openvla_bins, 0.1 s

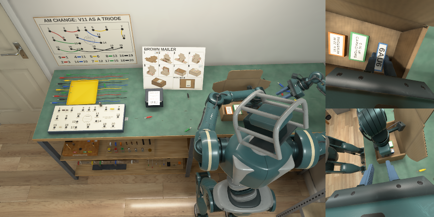R 682 -71 1414, -65 44 62, -2 -82 57, 35. L 562 -1 1586, 2 42 91, 100 -4 -1, 22. Base. Camera 1360, -2 -57 -82

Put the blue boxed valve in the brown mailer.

128 128 128 128 128 128 81 128 131 132 128 128 128 49 128 128 128
